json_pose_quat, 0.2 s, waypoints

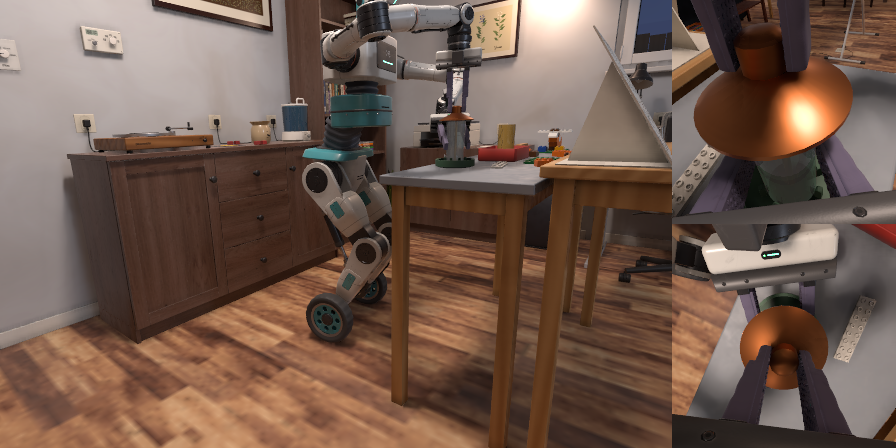R 449 -205 918, 0 0 -100, 99 13 0, 29. L 456 -221 810, 34 -82 -47, -92 -38 0, 55. Base. Camera 701 -1481 872, -46 85 -24, 88 47 -3
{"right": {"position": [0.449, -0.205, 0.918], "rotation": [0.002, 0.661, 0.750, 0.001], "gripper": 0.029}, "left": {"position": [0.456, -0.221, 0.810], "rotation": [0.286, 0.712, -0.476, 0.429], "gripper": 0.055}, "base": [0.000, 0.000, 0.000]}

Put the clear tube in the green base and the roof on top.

{"right": {"gripper": 0.020}, "left": {"position": [0.456, -0.221, 0.808], "rotation": [0.284, 0.714, -0.476, 0.428], "gripper": 0.050}}
